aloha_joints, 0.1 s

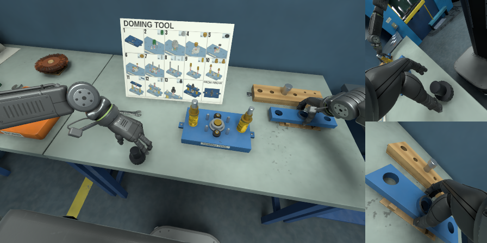R joints 82 60 -105 81 66 -35 37, 607 -373 33, 0 0 -100, 100 0 0, 52, tips 12 6 105, 20 71 105, 5 71 105, -8 34 55, -18 33 50. L joints 74 74 -91 124 109 -56 -60, 355 201 79, 0 0 -100, 13 99 0, 78, tips 12 6 105, 20 -84 106, 6 -84 106, -8 -34 55, -18 -33 50. Torso joints 720. Base. Head 9 53. Camera 127 12 552, 59 10 -80, 16 -99 0
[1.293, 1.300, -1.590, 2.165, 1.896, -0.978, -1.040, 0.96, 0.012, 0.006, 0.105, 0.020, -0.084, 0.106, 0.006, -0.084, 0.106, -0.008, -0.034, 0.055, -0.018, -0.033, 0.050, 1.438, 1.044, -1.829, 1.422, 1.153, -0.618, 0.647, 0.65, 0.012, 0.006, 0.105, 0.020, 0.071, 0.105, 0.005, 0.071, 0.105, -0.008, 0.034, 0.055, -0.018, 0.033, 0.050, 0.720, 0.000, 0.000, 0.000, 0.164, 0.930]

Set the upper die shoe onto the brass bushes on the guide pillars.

[1.293, 1.300, -1.591, 2.165, 1.896, -0.978, -1.040, 0.97, 0.013, 0.007, 0.105, 0.020, -0.084, 0.106, 0.006, -0.084, 0.106, -0.008, -0.034, 0.055, -0.018, -0.033, 0.050, 1.437, 1.043, -1.829, 1.419, 1.155, -0.617, 0.644, 0.43, 0.015, 0.045, 0.095, 0.018, 0.052, 0.102, 0.005, 0.050, 0.099, -0.008, 0.034, 0.052, -0.017, 0.033, 0.048, 0.720, 0.000, 0.000, 0.000, 0.164, 0.929]
